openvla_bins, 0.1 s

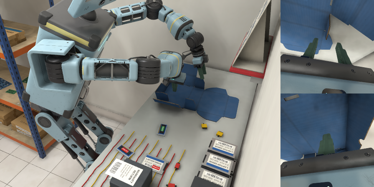R 192 -25 1377, 12 63 77, -92 -22 33, 0. L 358 -107 1408, 32 85 42, 41 -52 75, 50. Base. Camera 806, -1 -82 -57

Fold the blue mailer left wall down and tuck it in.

127 133 131 128 127 129 1 128 128 128 128 128 128 115 128 128 128
